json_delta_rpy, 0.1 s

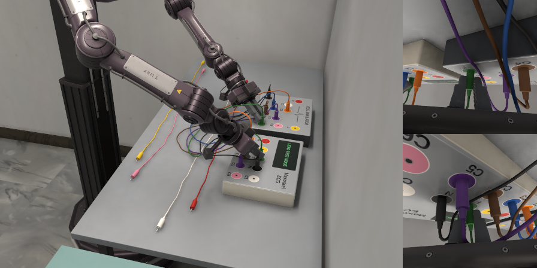R 624 -120 75, 45 55 -71, -78 63 0, 11. L 560 87 75, 75 -29 -60, 36 93 0, 11. Base. Camera 887 -1051 751, -37 76 -54, 90 43 0

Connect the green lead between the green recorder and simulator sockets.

{"right": {"grip": 0.20}, "left": {"grip": 0.20}}
